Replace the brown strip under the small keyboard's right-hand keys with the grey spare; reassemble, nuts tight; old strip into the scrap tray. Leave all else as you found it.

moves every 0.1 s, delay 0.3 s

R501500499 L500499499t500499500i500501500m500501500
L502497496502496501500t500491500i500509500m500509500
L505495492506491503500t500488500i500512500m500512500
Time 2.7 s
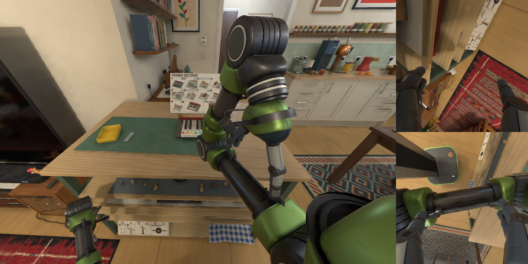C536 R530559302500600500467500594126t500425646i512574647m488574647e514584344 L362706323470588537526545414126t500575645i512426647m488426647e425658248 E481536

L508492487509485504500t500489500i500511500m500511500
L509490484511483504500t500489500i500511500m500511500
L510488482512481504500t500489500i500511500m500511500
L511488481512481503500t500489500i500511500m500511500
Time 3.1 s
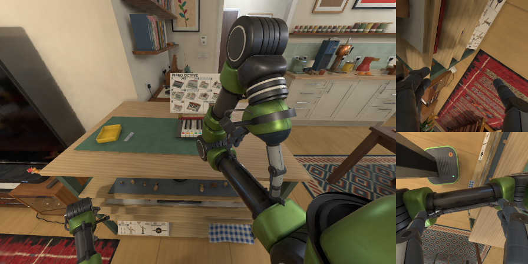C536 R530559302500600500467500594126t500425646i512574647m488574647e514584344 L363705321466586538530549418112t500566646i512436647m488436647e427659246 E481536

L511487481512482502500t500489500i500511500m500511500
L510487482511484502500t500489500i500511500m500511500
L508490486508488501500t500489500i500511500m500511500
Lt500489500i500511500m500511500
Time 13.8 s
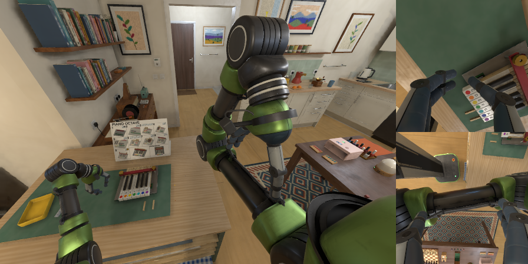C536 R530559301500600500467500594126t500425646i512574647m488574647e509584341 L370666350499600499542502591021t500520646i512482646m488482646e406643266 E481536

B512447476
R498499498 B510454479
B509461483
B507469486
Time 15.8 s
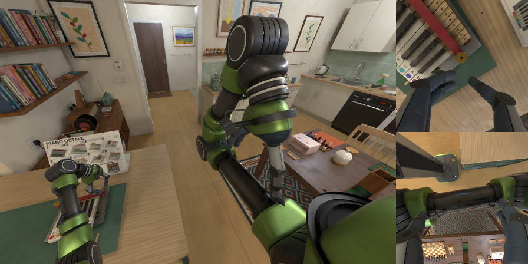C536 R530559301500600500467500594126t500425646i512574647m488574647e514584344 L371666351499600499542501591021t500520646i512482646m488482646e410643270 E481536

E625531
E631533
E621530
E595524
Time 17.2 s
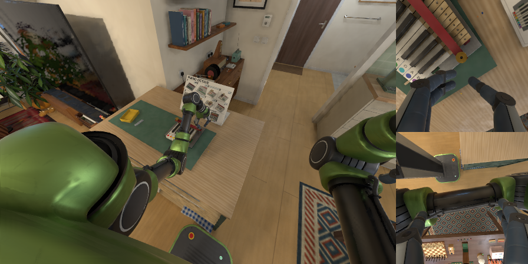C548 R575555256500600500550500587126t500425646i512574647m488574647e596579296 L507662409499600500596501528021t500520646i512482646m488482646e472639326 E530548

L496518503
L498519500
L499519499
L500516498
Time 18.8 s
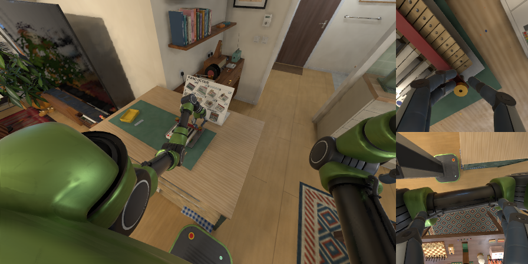C548 R575555256500600500550500587126t500425646i512574647m488574647e596579296 L503674421498600499596502528020t500518645i512482646m488480647e471633332 E530548

L500498475m500508499
L492498486i500506499m500503500
L486499500i500507499
L484500515i500503500m500499500
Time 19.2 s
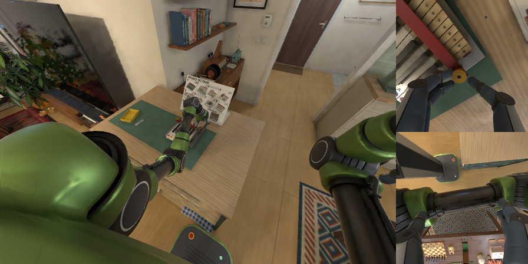C548 R575555256500600500550500587126t500425646i512574647m488574647e596579296 L506674414498600500596502528024t500519646i512476648m488480647e472637328 E530548

L487501524i500501500
L494499527i500499500
L500499524t500494498
L508498511t500494498
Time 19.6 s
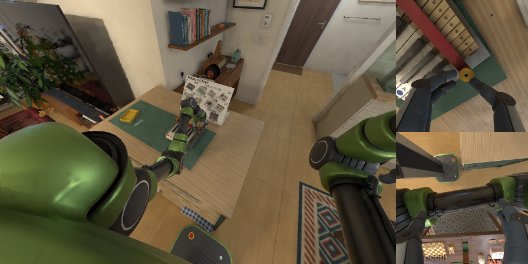C548 R575555256500600500550500587126t500425646i512574647m488574647e596579297 L502673415498600499596502528023t500523647i512483647m488482647e470639327 E530548

L514498497t500498499
L515499481
L514499472
L508499469m500506499
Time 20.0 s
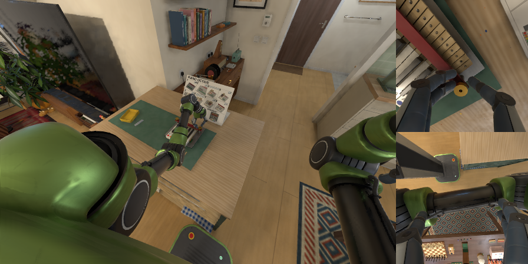C548 R575555256500600500550500587126t500425646i512574647m488574647e596579296 L503674421498600499596502528020t500519645i512482647m488481647e471633333 E530548

L500498475m500508498
L492499486t500501500i500506498m500503499
L486499500i500507498
L484500515i500502499m500499500
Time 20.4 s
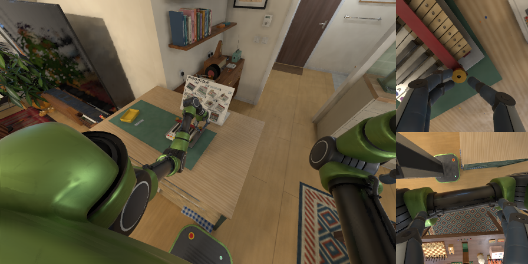C548 R575555256500600500550500587126t500425646i512574647m488574647e596579296 L506673414498600500596502528023t500519645i512476648m488480647e472637328 E530548

L487500524
L494499527t500498500
L500499524
L508498511t500494499
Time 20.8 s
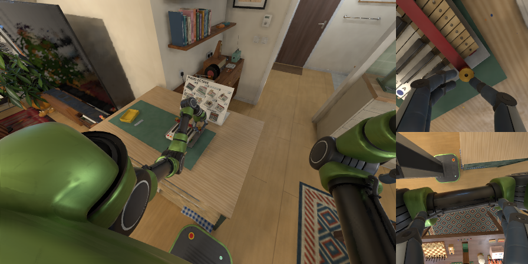C548 R575555256500600500550500587126t500425646i512574647m488574647e596579297 L502673415498600499596502528024t500523646i512482646m488482646e470639327 E530548

L514498497i500500501
L516499481t500499500
L514500472t500501500
L507499469m500506499
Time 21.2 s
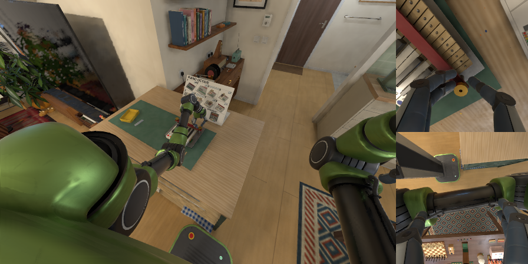C548 R575555256500600500550500587126t500425646i512574647m488574647e596579296 L503673421498600499596502528021t500519645i512482646m488481647e471633333 E530548

L499498474m500508498
L492498486i500506498m500503499
L487499500i500506498
L485500515i500502499m500499500
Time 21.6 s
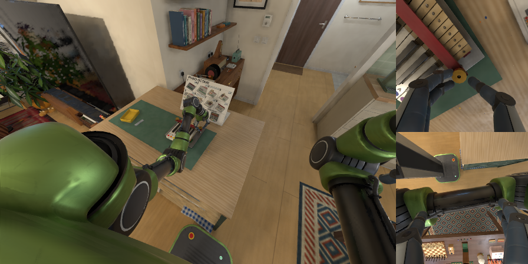C548 R575555256500600500550500587126t500425646i512574647m488574647e596579296 L506673414498600500596502528024t500520645i512476648m488480647e472637328 E530548

L487501524
L494499527t500498500i500499500
L500499524t500494499
L508498511t500494499
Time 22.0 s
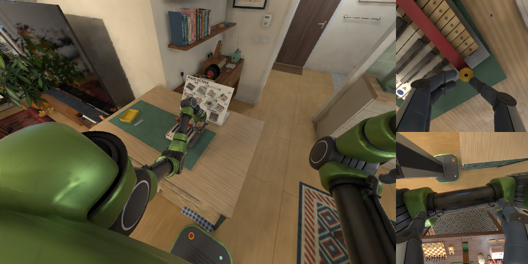C548 R575555256500600500550500587126t500425646i512574647m488574647e596579297 L502673415498600499596502528024t500523646i512482646m488482646e470639327 E530548

L514498497
L515499481t500499500
L514500471t500501500m500502500
L508499469m500506499
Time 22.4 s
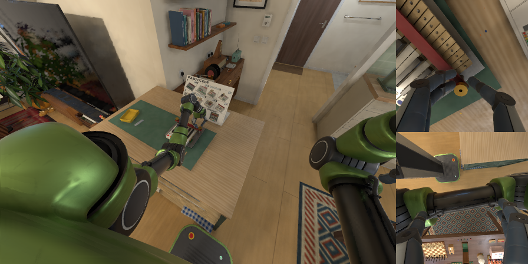C548 R575555256500600500550500587126t500425646i512574647m488574647e596579296 L503673421498600499596502528021t500519645i512481646m488479647e471633332 E530548

L500498475m500508499
L492498487i500506499m500503500
L486499500i500507499
L484500515i500503500m500499500
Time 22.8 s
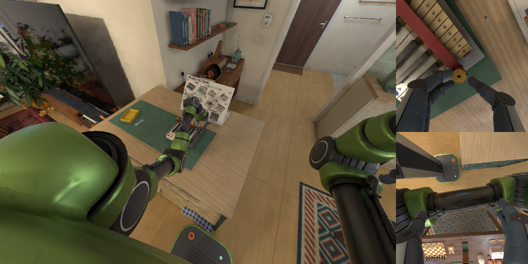C548 R575555256500600500550500587126t500425646i512574647m488574647e596579296 L506673413498600500596502528023t500520645i512477648m488481647e472639326 E530548

L487501524i500501500
L494499527i500499500
L500499523t500494499
L508498510t500494499
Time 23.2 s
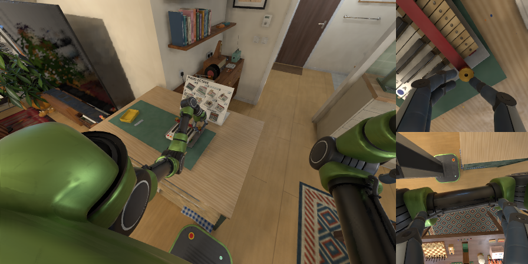C548 R575555256500600500550500587126t500425646i512574647m488574647e596579297 L502673415498600499596502528024t500523646i512482647m488482647e470639327 E530548

L514498497t500498500
L516499482
L514500472
L507499469m500507499
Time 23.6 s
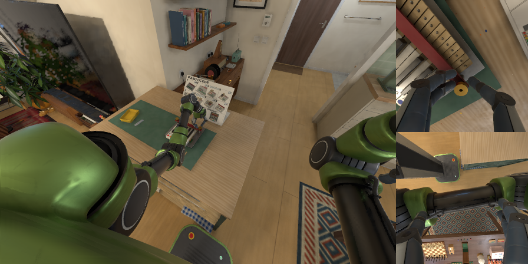C548 R575555256500600500550500587126t500425646i512574647m488574647e596579296 L503673421498600499596502528021t500519646i512482647m488481647e471633333 E530548

L500498474m500508498
L498498482i500506499m500503499
Li500507499
Li500503499m500499500
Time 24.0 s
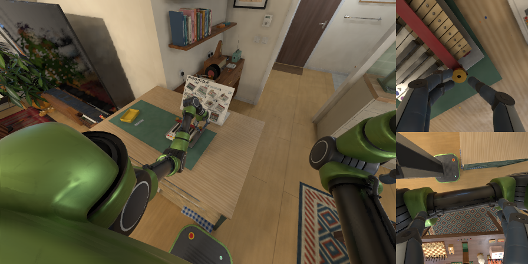C548 R575555256500600500550500587126t500425646i512574647m488574647e596579296 L506673413498600500596502528023t500519646i512477648m488482647e472639326 E530548

Li500501500
Li500499500
L499499499
L493499503
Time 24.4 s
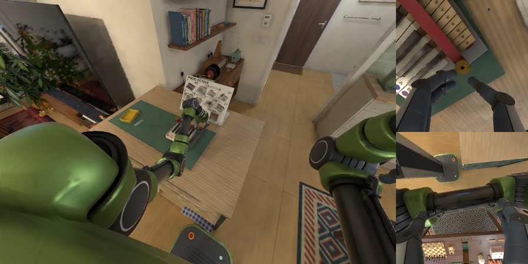C548 R575555256500600500550500587126t500425646i512574647m488574647e596579296 L505673411498600500596502528019t500519646i512483647m488482646e471640325 E530548

L488500508
L485501517
L488501524
L494499527
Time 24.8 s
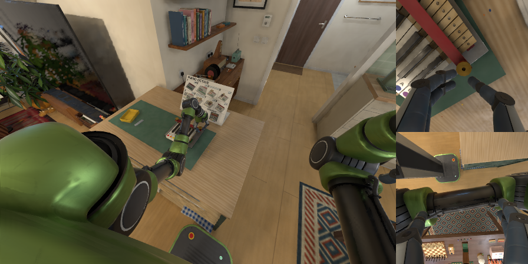C548 R575555256500600500550500587126t500425646i512574647m488574647e596579296 L504673412498600500596502528020t500519646i512482647m488482646e471640325 E530548

L500500524t500494498
L508499511t500493498
L514498497t500498499
L515498482
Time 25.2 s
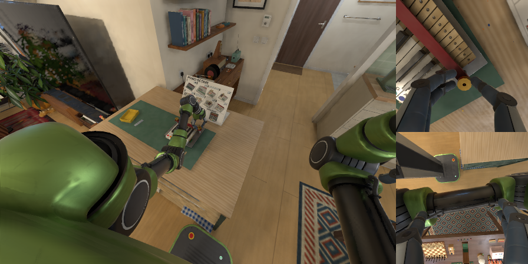C548 R575555256500600500550500587126t500425646i512574647m488574647e596579297 L501673420498600499596502528024t500523647i512482647m488482646e469635331 E530548

L513499472
L507499470m500506499
L499498475m500507499
L492499486t500501500i500506498
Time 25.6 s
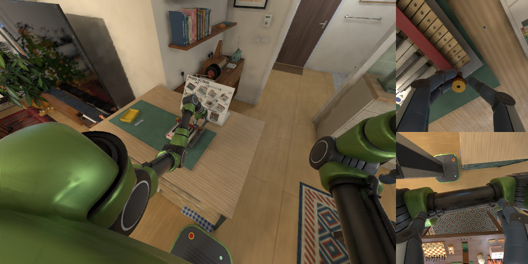C548 R575554256500600500550500587126t500425646i512574647m488574647e597579296 L506673417498600500596502528023t500519645i512481647m488476648e472636330 E530548

L486499500i500506498m500501500
L485500515i500502499m500499500
L488500524
L494499527t500498500i500499501
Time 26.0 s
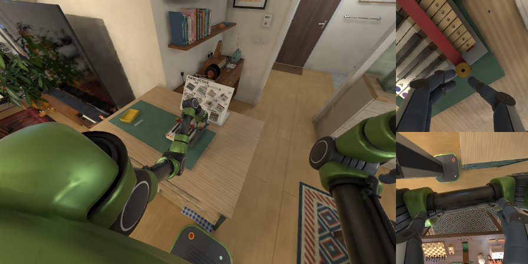C548 R575555256500600500550500587126t500425646i512574647m488574647e596579297 L504673412498600500596502528020t500519645i512481647m488483647e471640325 E530548

L500499524t500494499
L508498511t500493499
L514498497t500497500
L515499481t500499500
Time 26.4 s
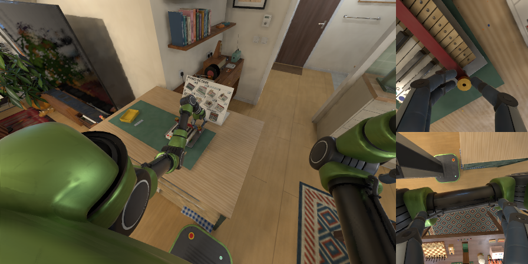C548 R575555256500600500550500587126t500425646i512574647m488574647e596579297 L501673420498600499596502528024t500523646i512482646m488482647e469635331 E530548

L513500472t500501500
L507500469m500506499
L499498475m500508498
L492498486i500506498m500503499
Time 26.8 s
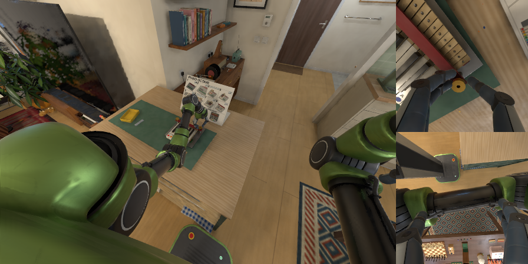C548 R575554256500600500550500587126t500425646i512574647m488574647e597579296 L505673418498600499596502528023t500518645i512481647m488476648e472634331 E530548

L486498500i500506498
L485500515i500502499m500499500
L488501524
L494499528
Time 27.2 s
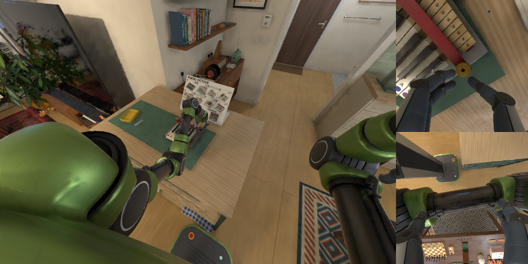C548 R575555256500600500550500587126t500425646i512574647m488574647e596579297 L504673412498600500596502528020t500519645i512481647m488483646e471640325 E530548

L500499524
L508498511t500494498
L514498496t500498499
L515499482
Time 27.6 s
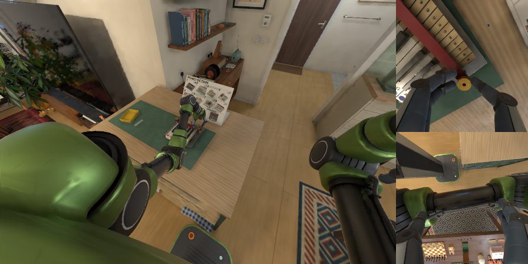C548 R575555256500600500550500587126t500425646i512574647m488574647e596579297 L501673420498600499596502528023t500522646i512482646m488482646e469635331 E530548

L513500472t500501501
L507500470m500506499
L500498474m500508499
L492498486m500503500
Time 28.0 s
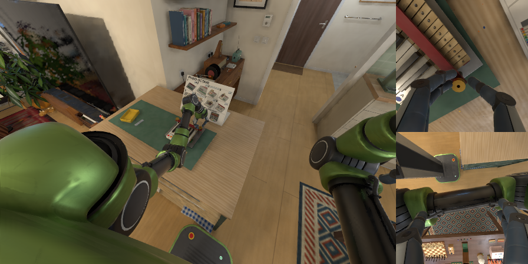C548 R575554256500600500550500587126t500425646i512574647m488574647e597579296 L505673419498600500596502528023t500519645i512482646m488476648e472634331 E530548

L487499500i500506499
L485500515i500502500m500499500
L487501524
L494499527
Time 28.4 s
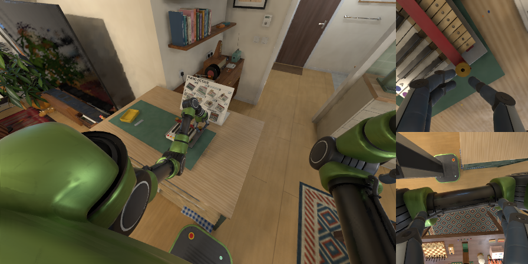C548 R575555256500600500550500587126t500425646i512574647m488574647e596579297 L504672412498600500596502528021t500520646i512481646m488483647e471639325 E530548

L500499523t500494498
L508498510t500493498
L514498497t500498499
L515499482
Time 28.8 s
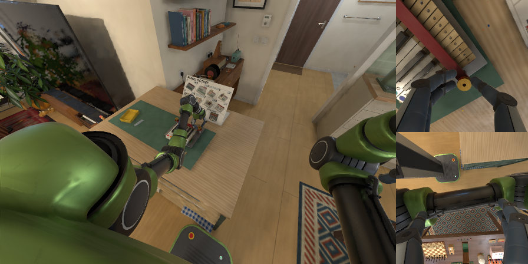C548 R575555256500600500550500587126t500425646i512574647m488574647e596579297 L501673420498600499596502528024t500523646i512482647m488482647e469635331 E530548

L514500472
L507500470m500506498
L500498474m500508498
L492498486m500503499
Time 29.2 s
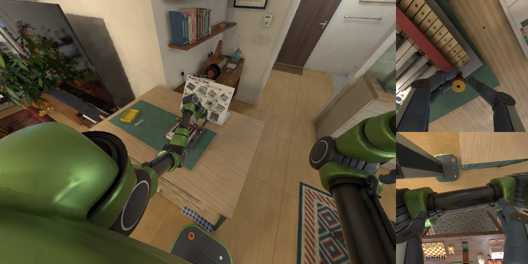C548 R575554256500600500550500587126t500425646i512574647m488574647e597579296 L505673419498600500596502528023t500519645i512482647m488476648e472634332 E530548

L486499500i500506498
L484500515i500502499m500499500
L487500524
L494499527i500499500
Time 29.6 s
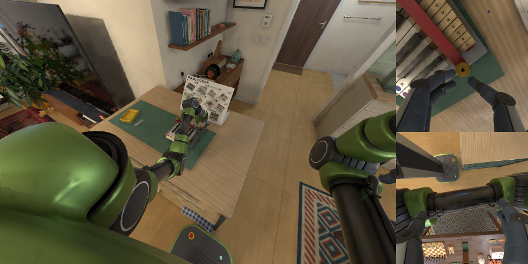C548 R575555256500600500550500587126t500425646i512574647m488574647e596579297 L504672412498600500596502528020t500519645i512481647m488483646e471639325 E530548

L500499524t500494499
L508499511t500494499
L514498497t500498500
L515499482
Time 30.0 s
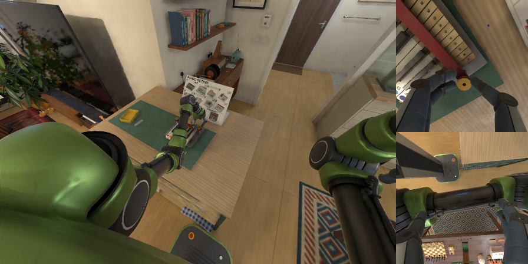C548 R575555256500600500550500587126t500425646i512574647m488574647e596579297 L501673420498600499596502528023t500523646i512482646m488482646e469635331 E530548

L514500472t500501500m500502500
L507500469m500506499
L501498474i500501500m500508499
L498498482i500506499m500503499
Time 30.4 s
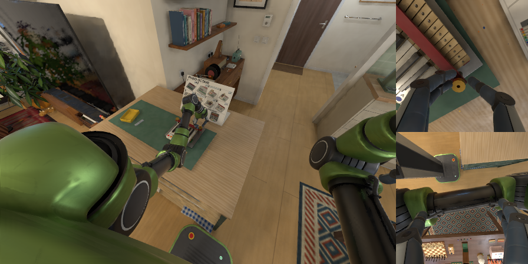C548 R575554256500600500550500587126t500425646i512574647m488574647e597579296 L505672419498600499596502528023t500519645i512481646m488476647e472634332 E530548

Li500506499
Li500502500m500499500
hold
hold
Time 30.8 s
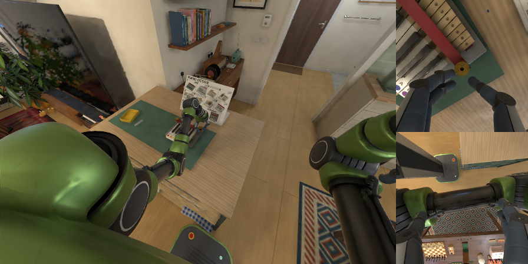C548 R575555256500600500550500587126t500425646i512574647m488574647e596579297 L505672411498600500596502528021t500520645i512481647m488483646e471640325 E530548

hold
L493499502
L488500508
L485500517
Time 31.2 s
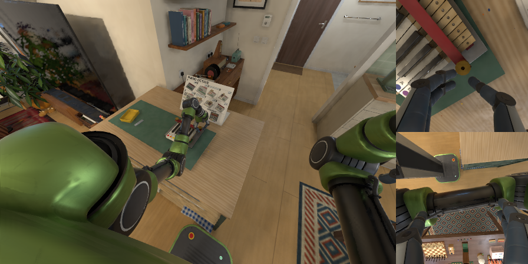C548 R575555256500600500550500587126t500425646i512574647m488574647e596579296 L505672411498600500596502528021t500520645i512482647m488482646e471640325 E530548

L488500524
L494499528
L500499524t500493499
L508499511t500493499
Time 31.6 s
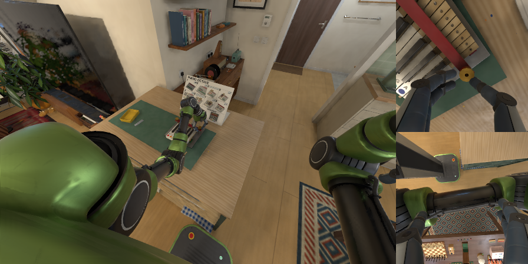C548 R575555256500600500550500587126t500425646i512574647m488574647e596579297 L502672415498600499596502528025t500524646i512482647m488482646e470639327 E530548

L514498497t500497500
L515499482t500501500
L514499472t500501500
L507499470m500506499
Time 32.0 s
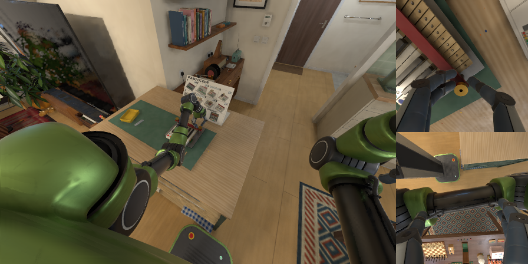C548 R575555256500600500550500587126t500425646i512574647m488574647e596579296 L503673421498600499596502528020t500519645i512482647m488481647e471633333 E530548

L499498475m500507499
L491499487i500506498m500503499
L487500500i500506498m500500499
L491500511500500499500i500502499m500499500
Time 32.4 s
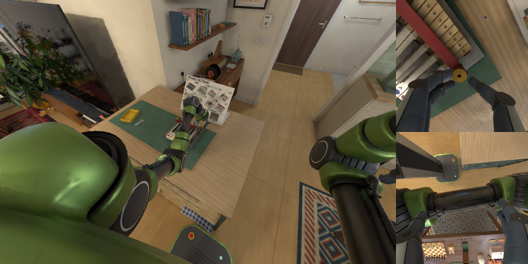C548 R575555256500600500550500587126t500425646i512574647m488574647e596579297 L506672414498600500596502528024t500519645i512476648m488481647e472637328 E530548

L499500515500500498500
L503499512
Li500499500
hold
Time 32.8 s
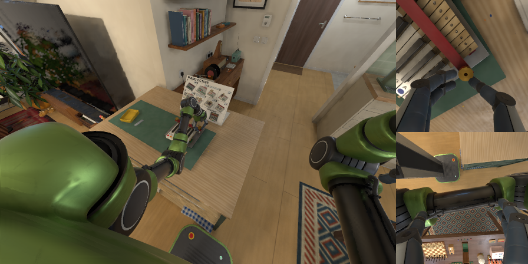C548 R575555256500600500550500587126t500425646i512574647m488574647e596579296 L503673414499600500596501528022t500521646i512482646m488482646e470639326 E530548

hold
L500499499
Lt500498499
Lt500499499i500503500m500504500
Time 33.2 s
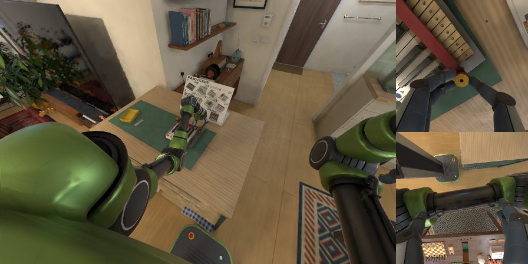C548 R575555256500600500550500587126t500425646i512574647m488574647e596579296 L504673417500600500596500528022t500520646i512481646m488482646e470637329 E530548

Li500504500m500505500
Lt500501500
Li500499500m500501500
Lt500494499i500502499m500503499
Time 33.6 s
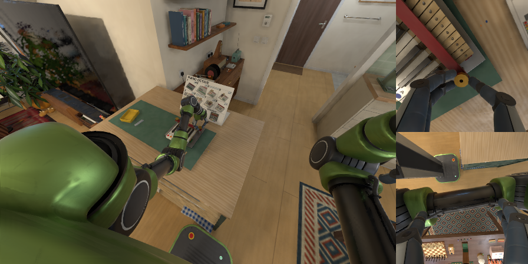C548 R575555256500600500550500587126t500425646i512574647m488574647e596579296 L504673417500600500596500528020t500520645i512482646m488483647e470637329 E530548

Lt500489496i500506498m500506497
L500499499500499500500t500489496i500507497m500507497
L500499499500492500500i500507498m500508497
L500498499501485500500t500491497i500508497m500509497
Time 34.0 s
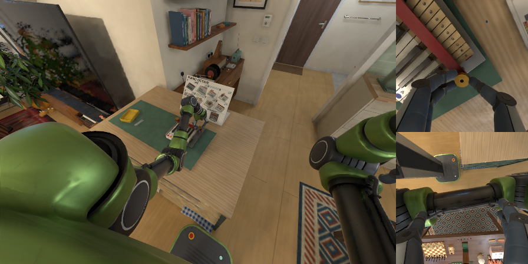C548 R575555256500600500550500587126t500425646i512574647m488574647e596579296 L504673417500600500596500528018t500519645i512483646m488484647e470637329 E530548

L500498499501479500500
L500497499501478500500t500490497
L500496499500477500500
L500495499500478500500i500509498m500510497
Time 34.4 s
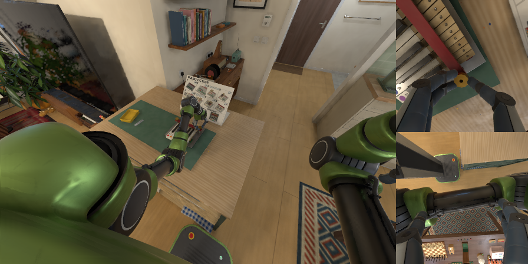C548 R575555256500600500550500587126t500425646i512574647m488574647e596579296 L504673417500600500592500538016t500518644i512484646m488484646e470637328 E530548

L500496499500485500500i500509497
Lt500489496
hold
hold
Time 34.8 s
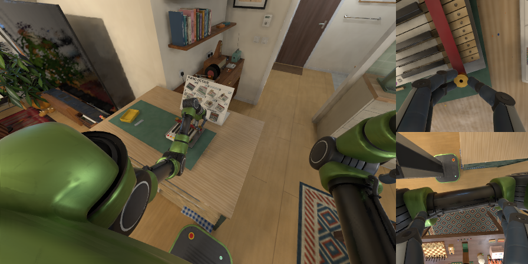C548 R575555256500600500550500587126t500425646i512574647m488574647e596579296 L504672417500600500579500562016t500518645i512484646m488485646e471640325 E530548

L496494496
L491489493
L482488487500501500500
L473491481500502500500
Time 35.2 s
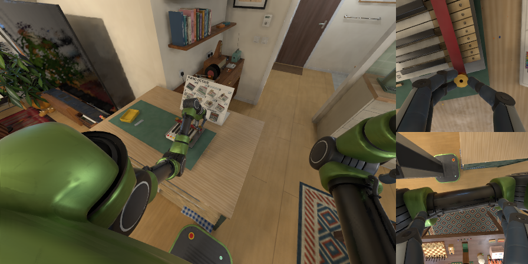C548 R575555256500600500550500587126t500425646i512574647m488574647e596579296 L504671417500600500577500564016t500518645i512484646m488485647e471640325 E530548

L463494475500503500500
L456497470500503500500
L450498467500504500500
L445499464500504500500
